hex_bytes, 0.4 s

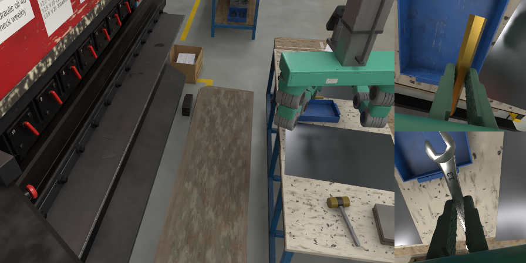R 990 1250 1921, 0 100 0, 6 0 100, 12. L 769 1299 1838, -1 100 0, -6 0 -100, 17. Base. Camera 2247, 0 65 76, 100 0 0

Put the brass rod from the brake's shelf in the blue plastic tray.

96F7B8999800800800FFF9C6834BCA800800800FFF800800800
